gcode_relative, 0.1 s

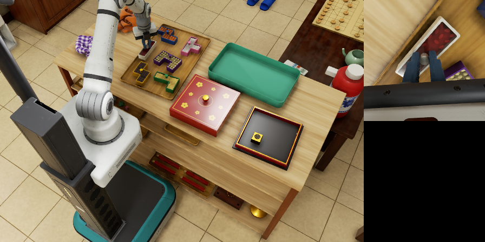R 611 187 56, 0 0 -100, 77 -64 0, 15. Base. Camera -400 -682 1314, 46 31 -83, 53 -85 -2

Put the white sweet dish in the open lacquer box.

G91 G1 X-1.2 Y-5.3 Z20.1 A0.0 B0.0 C-2.0 S0.0
